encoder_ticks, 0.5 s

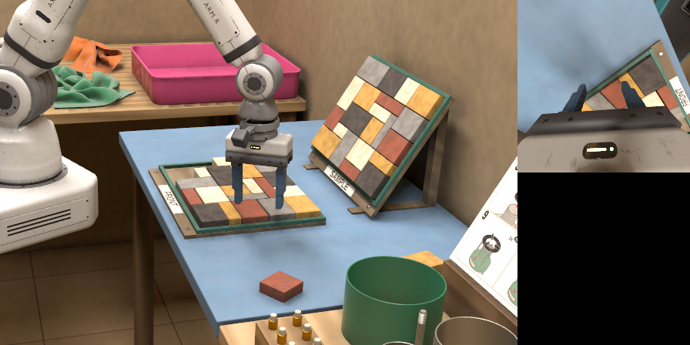R joints 55 25 119 1 34 -88, 323 -375 71, 3 -3 -100, -52 85 -4, 65. Torso joints 423. Camera -619 -1353 661, 64 67 -37, 73 -68 5
2677,2328,3406,2062,2430,1052,65,423

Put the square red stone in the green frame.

2828,2413,3252,2048,2514,1084,65,423
